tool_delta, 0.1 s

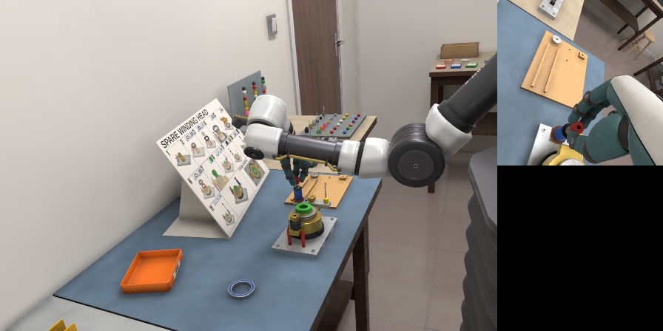R 60 440 982, 0 100 0, 61 0 79, 8, tips 15 36 124, 24 58 125, 6 60 125, -10 40 65, -21 39 59. Base. Camera 567, -5 37 93, 99 13 0

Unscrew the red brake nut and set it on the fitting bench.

R499500500501499477492t501513496i498493497m500494497r500500497l501500497 B500500500
